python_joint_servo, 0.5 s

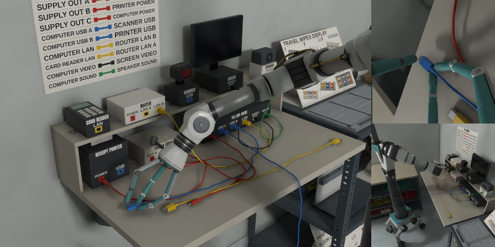R joints 54 44 -80 81 -96 29 -24, 637 -64 874, 44 53 -73, -47 -56 -69, 25, tips 0 -38 200, 8 4 200, -8 4 199. Torso joints 483. Base. Camera 107 860 1621, 35 -84 -42, -93 -38 -1
arm.servo_j([0.938, 0.775, -1.400, 1.407, -1.676, 0.501, -0.421])
arm.gripper.move(0.025)
arm.move_thumb(0.000, -0.038, 0.200)
arm.move_index(0.008, 0.004, 0.200)
arm.move_middle(-0.008, 0.004, 0.199)
torso.move(0.483)
base.move(0.000, 0.000, 0.000)

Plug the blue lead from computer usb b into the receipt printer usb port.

arm.servo_j([0.367, 0.664, -0.843, 1.346, -1.021, 0.366, -1.506])
arm.move_index(0.007, 0.004, 0.200)
